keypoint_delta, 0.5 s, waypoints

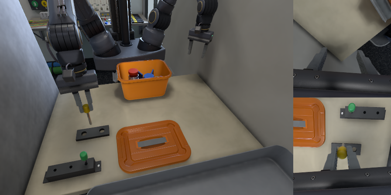R -202 365 380, 7 98 -20, -94 0 -34, 20. L 272 350 793, 0 100 0, -82 0 58, 65. Base. Camera 557, 1 64 77, 100 -1 0

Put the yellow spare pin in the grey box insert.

R603450661497499517545500514 L500500500 B500500500
